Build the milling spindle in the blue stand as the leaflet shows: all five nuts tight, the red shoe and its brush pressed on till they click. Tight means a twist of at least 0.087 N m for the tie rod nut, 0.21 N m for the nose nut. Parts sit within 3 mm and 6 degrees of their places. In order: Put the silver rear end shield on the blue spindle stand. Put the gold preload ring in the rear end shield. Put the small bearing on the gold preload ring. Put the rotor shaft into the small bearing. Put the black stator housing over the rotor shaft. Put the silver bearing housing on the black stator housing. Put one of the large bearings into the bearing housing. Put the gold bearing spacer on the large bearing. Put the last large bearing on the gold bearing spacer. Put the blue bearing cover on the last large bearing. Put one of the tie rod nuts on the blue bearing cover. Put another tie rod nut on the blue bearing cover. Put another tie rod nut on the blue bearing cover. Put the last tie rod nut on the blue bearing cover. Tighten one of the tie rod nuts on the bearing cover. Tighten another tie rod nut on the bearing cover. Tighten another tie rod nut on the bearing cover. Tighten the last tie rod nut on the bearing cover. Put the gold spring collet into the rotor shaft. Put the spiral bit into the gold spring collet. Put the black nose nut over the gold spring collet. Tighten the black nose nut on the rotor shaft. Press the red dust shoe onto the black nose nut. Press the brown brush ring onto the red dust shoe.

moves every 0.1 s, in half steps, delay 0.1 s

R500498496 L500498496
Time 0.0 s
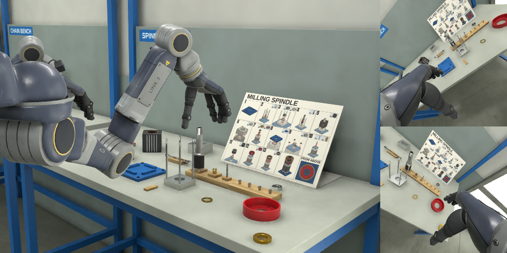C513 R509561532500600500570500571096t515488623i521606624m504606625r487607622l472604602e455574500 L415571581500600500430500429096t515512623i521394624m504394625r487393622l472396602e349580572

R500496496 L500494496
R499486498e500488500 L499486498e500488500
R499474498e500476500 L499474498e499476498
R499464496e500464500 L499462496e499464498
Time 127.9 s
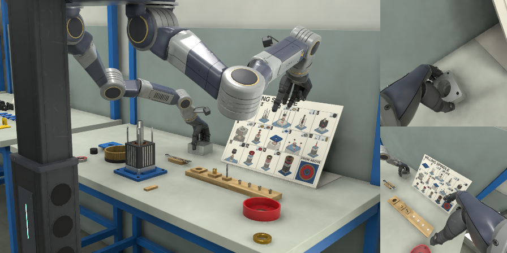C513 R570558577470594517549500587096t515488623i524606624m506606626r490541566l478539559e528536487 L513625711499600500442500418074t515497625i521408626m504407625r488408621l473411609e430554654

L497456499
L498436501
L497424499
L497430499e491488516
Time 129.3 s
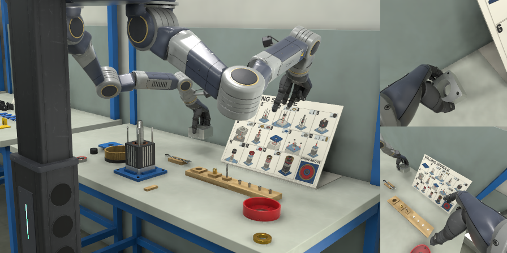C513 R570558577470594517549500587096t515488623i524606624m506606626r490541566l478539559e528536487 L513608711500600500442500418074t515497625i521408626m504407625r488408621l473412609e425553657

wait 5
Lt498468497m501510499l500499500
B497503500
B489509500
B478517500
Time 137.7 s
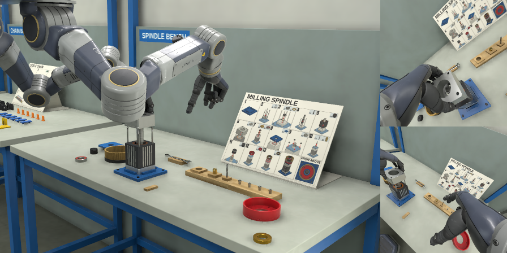C513 R509558569470594517549500587096t515488623i524606624m506606626r490541566l478539559e467536478 L457581640500600500430500429074t515497625i521408626m504408626r488408622l472411609e367560641

L497508499
L497504499
hold
hold
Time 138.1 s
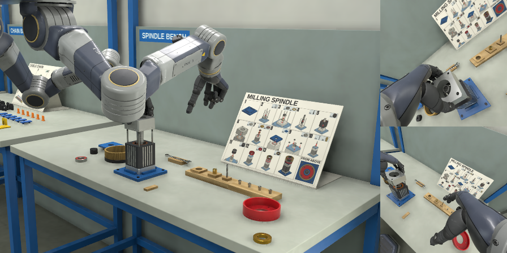C513 R509558569470594517549500587096t515488623i524606624m506606626r490541566l478539559e467536478 L457583640500600500430500429074t515497625i521408626m504408626r488408622l472411609e367560641

hold
hold
hold
L494496502
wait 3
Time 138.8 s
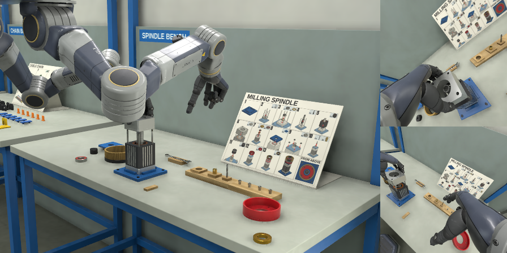C513 R509558569470594517549500587096t515488623i524606624m506606626r490541566l478539559e467536478 L457583640500600500430500429074t515497625i521408626m504408626r488408622l472411609e367560641

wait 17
L497510499
L497526499e493504498
L496534500
L496532500
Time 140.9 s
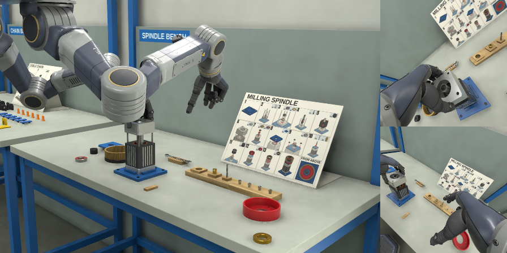C513 R509558569470594517549500587096t515488623i524606624m506606626r490541566l478539559e467536478 L457588640500600500430500429074t515497625i521408626m504408626r488408622l472411609e366561640

L496532500
L496528500
L496522500
L496518500t500476499i499513501m501507500r500504500
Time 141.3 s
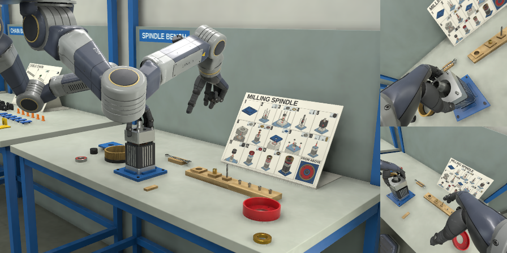C513 R509558569470594517549500587096t515488623i524606624m506606626r490541566l478539559e467536478 L457596640500600500430500429074t515497625i521408626m504408626r488408622l472411609e363564638

Lt500492500i500504500m500502500r500501500
L496500500t500501500i500499500m500499500r500499500l500499500
Lt500502500i500498500m500498500r500498500l500498499
Lt500503500i500497500m500497500r500497500l500497499
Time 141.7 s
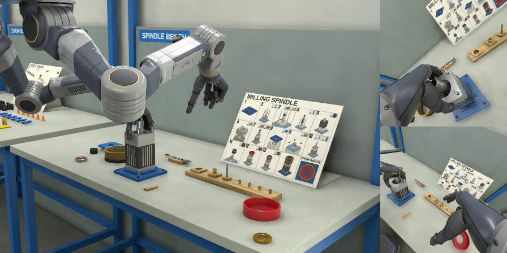C513 R509558568470594517549500587096t515488623i524606624m506606626r490541566l478539559e467536478 L457597640500600500430500429079t515499624i521406625m504406626r488406622l472409609e362564637

Lt500504500i500496500m500496500r500496500l500496499
Lt500510500i500492500m500491500r500492500l499487494
Lm500493500r500492500
hold
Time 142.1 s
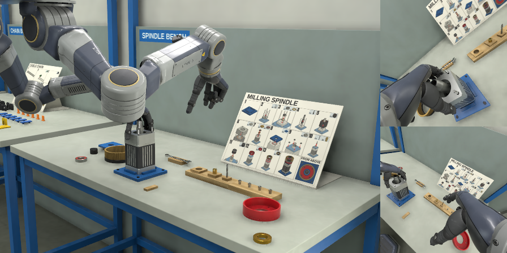C513 R509558569470594517549500587096t515488623i524606624m506606626r490541566l478539559e467536478 L457597640500600500430500429096t515509624i521398625m504398626r488398622l472400604e362564637

Li500499500l500498499
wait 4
L498498501
hold
hold
hold
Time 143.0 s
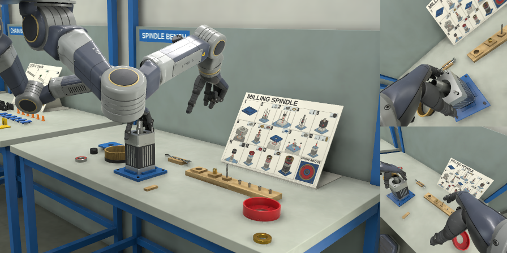C513 R509558569470594517549500587096t515488623i524606624m506606626r490541566l478539559e467536478 L457597640500600500430500429096t515510624i521397625m504397626r488396622l472398603e363564637

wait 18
L497474499
L497450499
L496446501e518480519
L496456500
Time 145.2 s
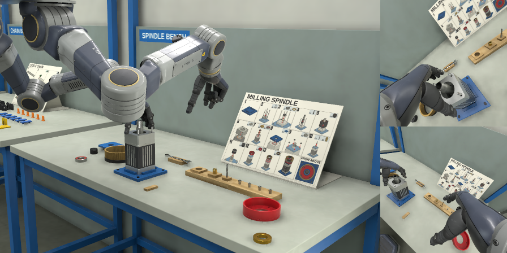C513 R509558569470594517549500587096t515488623i524606624m506606626r490541566l478539559e467536478 L457590640500600500430500429096t515510624i521397625m504397626r488396622l472398603e364563638

L496472501
hold
hold
hold
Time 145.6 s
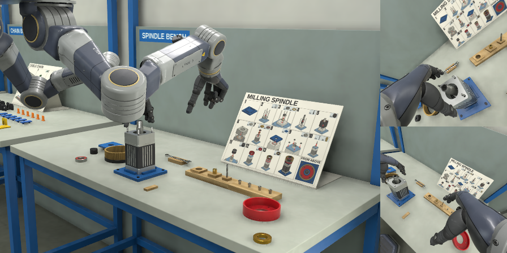C513 R509558568470594517549500587096t515488623i524606624m506606626r490541566l478539559e467536478 L457586640500600500430500429096t515510624i521397625m504397626r488396622l472398603e366561641

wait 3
Lt500501500i501499500m500499500r500513501l501503502
Lt500502500i502498500m501498500r500538493l503525506
Li502498499m502497499r502560466l506554494
Li502498499r502548448l507559465
Lt500501500m501498500r502524457l504537454
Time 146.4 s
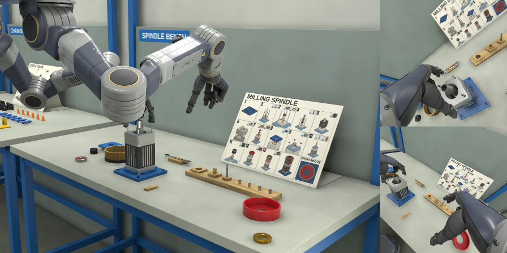C513 R509558569470594517549500587096t515488623i524606624m506606626r490541566l478539559e467536478 L457586640500600500430500429096t515511623i523395624m506395625r489456591l477452597e366561641

Lr501504479l501509463
Ll500498485
Lr500500498
Lr500500496l501500498
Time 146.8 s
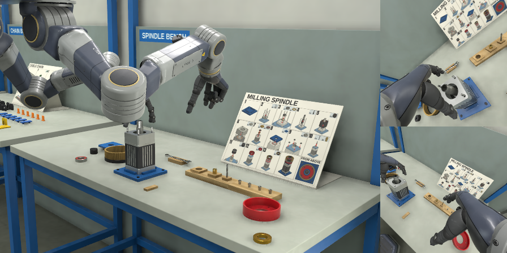C513 R509558569470594517549500587096t515488623i524606624m506606626r490541566l478539559e467536478 L457586640500600500430500429096t515512623i524394624m506393625r490460570l479461561e366561641

Lr500499497
L497498499r500500498l500500499e503484518
Lr500500499e502472533
Le501466538
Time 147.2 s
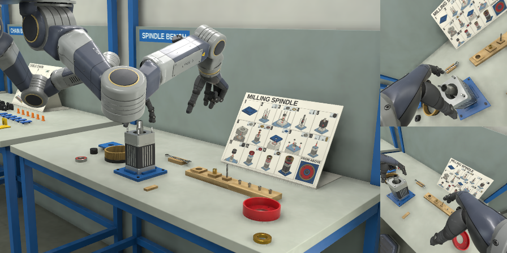C513 R509558568470594517549500587096t515488623i524606624m506606626r490541566l478539559e467536478 L457586640500600501430500429096t515512623i524394624m506393625r490460567l479461560e366558644

Le502472529
hold
hold
hold
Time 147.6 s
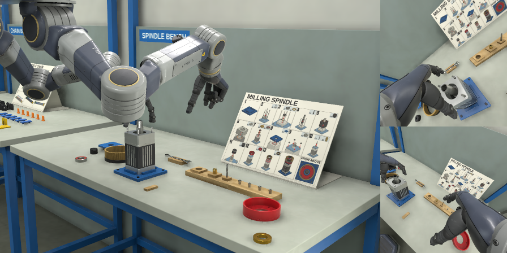C513 R509558569470594517549500587096t515488623i524606624m506606626r490541566l478539559e467536478 L457586640500600500430500429096t515512623i524394624m506393625r490460566l479461560e366554648

L487482505t500491502i500512502m500508500
L475472514t500486502i500517502m500512500
L452496526t500486501i500515501m500511500
L432530536i500510500m500512500e425526498
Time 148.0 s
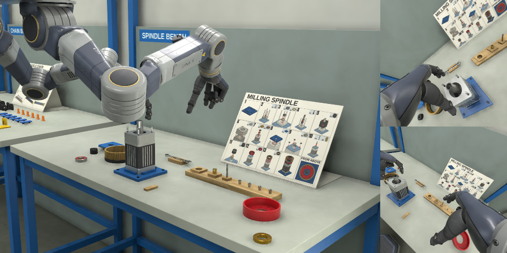C513 R509558568470594517549500587096t515488623i524606624m506606626r490541566l478539559e467536478 L454582642500600500430500429083t515503625i524408626m506402625r490460566l479461560e365554649

L424548541i500503500m500512500e409532491
L422550542i500504500m500505500e407534479
L422552542t500498498m500504500e408532470
L422550542t500501500i500501500m500502500e409526463
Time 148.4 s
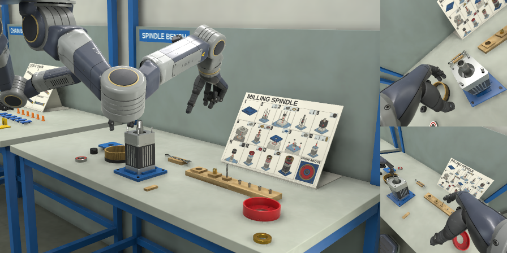C513 R509558569470594517549500587096t515488623i524606624m506606626r490541566l478539559e467536478 L436594652500600500430500429067t515496625i524415626m506413625r490460566l479461560e341563644

L422550542t500489500i499506499m500509499r500499498l500500498e414520459
L422550542t500498500i500499500m500501500r500500499l501500500e419512460
L421552545t500488499i500505499m500505499r500500498l500500499e424504462
L421552545t500501499i500497500m500497500r500500501l500500501e429496469
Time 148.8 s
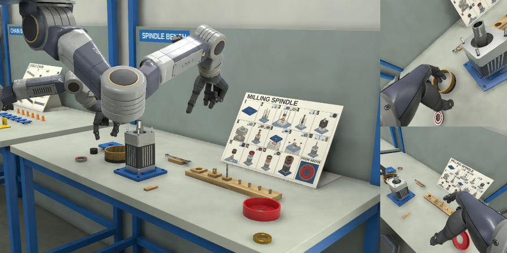C513 R509558568470594517549500587096t515488623i524606624m506606626r490541566l478539559e467536478 L421604661500600500430500429058t515490625i523417625m506418625r490460565l479461559e326566638

L420552543e433488476
L422550542i500497500e437482481
L426548541t500502500e446478486
L432544536
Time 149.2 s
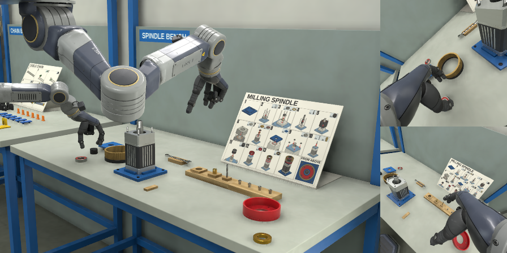C513 R509558569470594517549500587096t515488623i524606624m506606626r490541566l478539559e467536479 L405615670500600500430500429060t515491624i523416625m506416625r490460566l479461560e311563631

L447534529
L463524520
L480512510
L493502503
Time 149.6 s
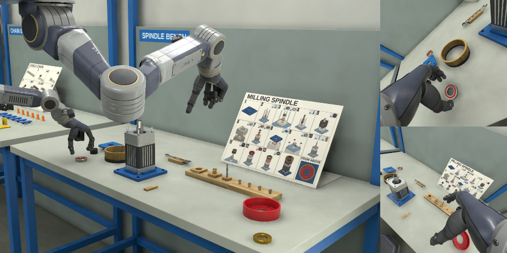C513 R509558569470594517549500587096t515488623i524606624m506606626r490541566l478539559e467536479 L394623676500600500430500429060t515491624i524416625m506416625r490460566l479461560e303559630

hold
hold
hold
hold
hold
L499500498
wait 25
L499518498500498500500
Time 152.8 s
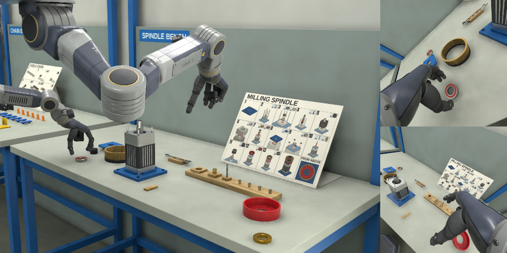C513 R509558569470594517549500587096t515488623i524606624m506606626r490541566l478539559e467536479 L395622676500600500430500429060t515491624i524416625m506416625r490460566l479461560e303559630

L499534498
L499536498
L497526499
L497514499
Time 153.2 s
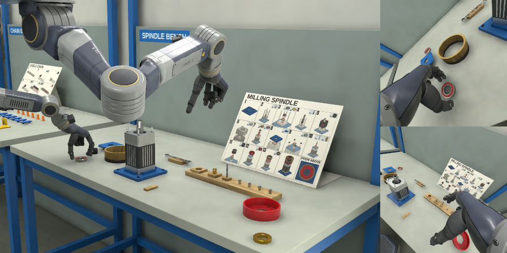C513 R509558569470594517549500587096t515488623i524606624m506606626r490541566l478539559e467536479 L395629676500600500430500428060t515491624i524416625m506416625r490460566l479461560e305562628

hold
hold
Lt500494500i500505500m500504500
Lm500505500
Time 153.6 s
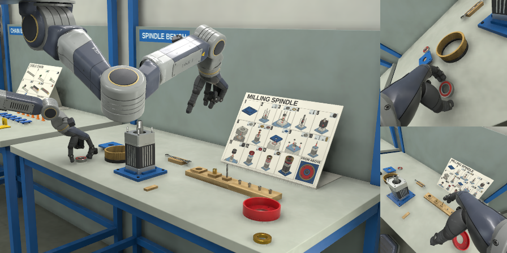C513 R509558569470594517549500587096t515488623i524606624m506606626r490541566l478539559e467536479 L395630676500600500430500428059t515490624i524417625m506417625r490460566l479461560e305562628

Lt500494500i500505500
Lt500495500i500505500m500505500
Li500505500m500505500
Lt500497500i500505500
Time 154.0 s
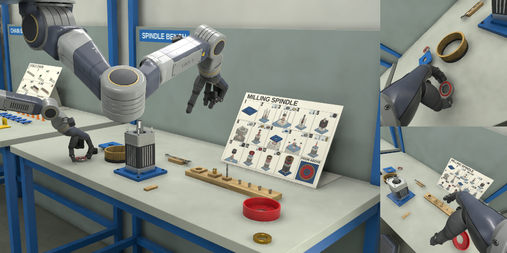C513 R509558569470594517549500587096t515488623i524606624m506606626r490541566l478539559e467536479 L395630676500600500430500428045t515483624i524424625m506424625r490460566l479461560e305562628

Lt500497500i500504500m500504500
Lt500501500i500501500m500505500
Lt500498500m500501500
Lt500492499i500502500m500502499r500500498l500500498
Lt501486498i499505499m500503498r500500497l501500497
Lm500505498
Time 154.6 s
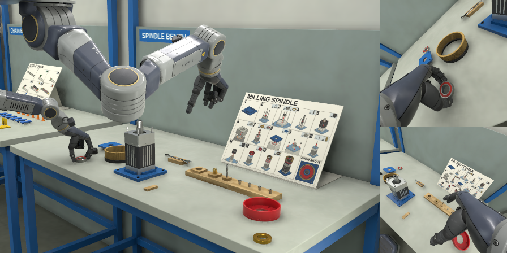C513 R509558569470594517549500587096t515488623i524606624m506606626r490541566l478539559e467536479 L395630676500600500430500428042t515482624i524426625m506426625r490460565l478461559e305562628

Lt501487498i499507499m500507499r500500497l501499497
Lt500488498m500507499r500500497
Ll500500498
Lr500500497l500500498
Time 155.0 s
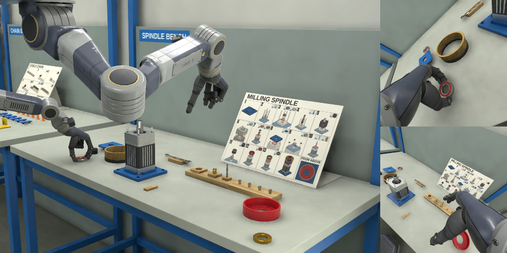C513 R509558569470594517549500587096t515488623i524606624m506606626r490541566l478539559e467536479 L395630676500600500430500428040t515481624i523426625m506426625r490460561l479460555e305562628

hold
Lr500499497l500499498
L497494499
L497478499
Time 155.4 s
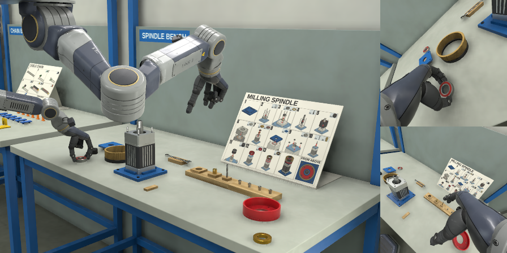C513 R509558569470594517549500587096t515488623i524606624m506606626r490541566l478539559e467536479 L395630676500600500430500428040t515481624i523426625m506426625r490459558l479459553e305562628

L498466501r500499498l500499498
L498462501
L499468498
L499482498r499499499
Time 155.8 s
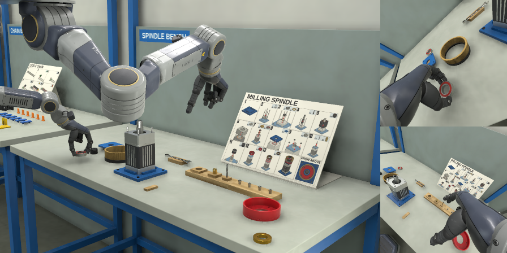C513 R509558569470594517549500587096t515488623i524606624m506606626r490541566l478539559e467536479 L395623676500600500430500428040t515481624i523426625m506426625r490458556l478458551e303560629

hold
hold
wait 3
L515484490
L537466478
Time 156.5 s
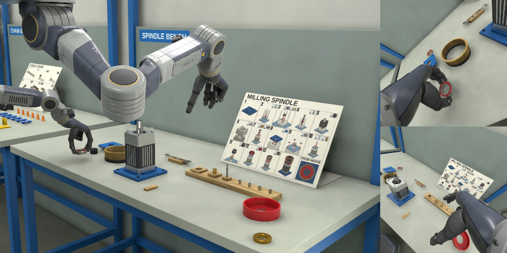C513 R509558569470594517549500587096t515488623i524606624m506606626r490541566l478539559e467536479 L395622676500600500430500428040t515481624i523426625m506426625r490458556l478458551e304560629

L554452467
L565444463e549516522
L572438458e560514529
L572436458e567512530
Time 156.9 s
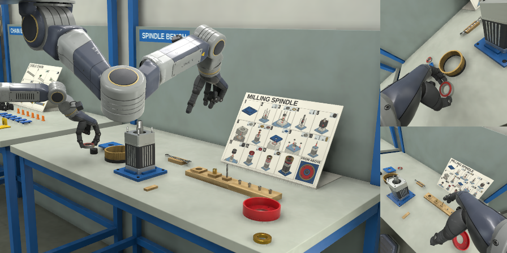C513 R509558569470594517549500587096t515488623i524606624m506606626r490541566l478539559e467536479 L408611669500600500430500428040t515481624i523426625m506426625r490458556l478458551e314564633

L572436458e574508532
L572436458e579500539
L572436458e583490546
L572436458e588480548
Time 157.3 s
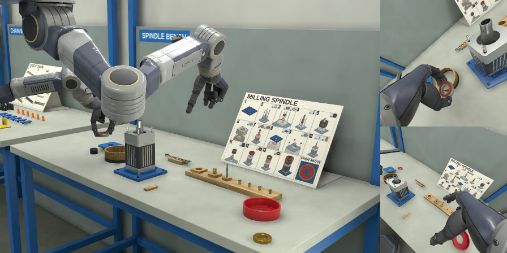C513 R509558569470594517549500587096t515488623i524606624m506606626r490541566l478539559e467536479 L424597659500600500430500428040t515481624i523426625m506426625r490458556l478458551e331564642

L572438458e593472544
L572438458t502488498r500499500e598466538
L571436456499500498500e599462531
L571436456e600456522
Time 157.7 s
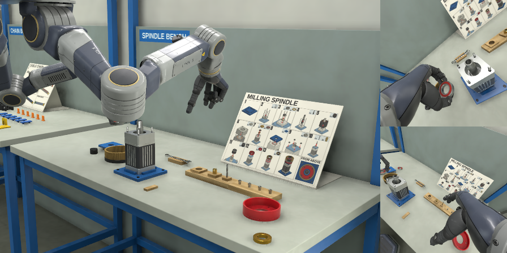C513 R509558569470594517549500587096t515488623i524606624m506606626r490541566l478539559e467536478 L438585652499600500431500428040t515481624i523426625m506426625r490458556l478458551e346559648

L572436458e599452514
L566444460
L545482472
L522522485
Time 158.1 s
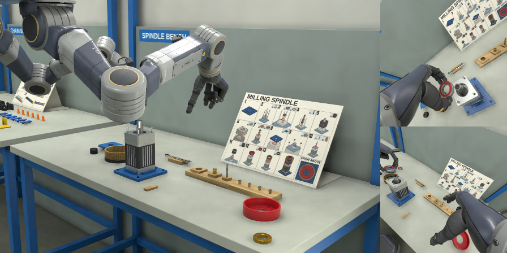C513 R509558568470594517549500587096t515488623i524606624m506606626r490541566l478539559e467536478 L454572642500600500431500428040t516481624i523426625m506426625r490457556l478458551e367549651

L506540493
L497536499
L496520501
hold
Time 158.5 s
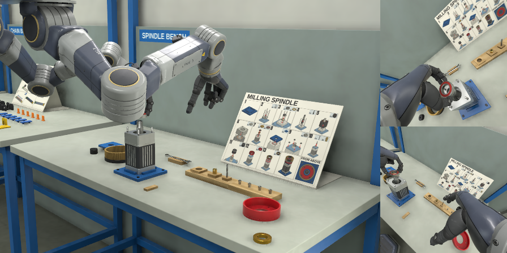C513 R509558569470594517549500587096t515488623i524606624m506606626r490541566l478539559e467536478 L458579640500600500431500428040t516481624i523426625m506426625r490457556l478458551e369551649

Lt500487498i500506499
hold
hold
hold
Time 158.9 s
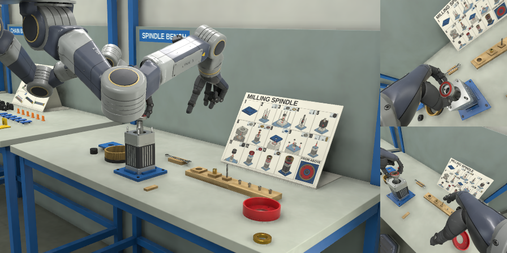C513 R509558568470594517549500587096t515488623i524606624m506606626r490541566l478539559e467536478 L458580640500600500431500428040t516481624i524426625m506426625r490457556l478458551e369552649

L494498502
L494498502
hold
hold
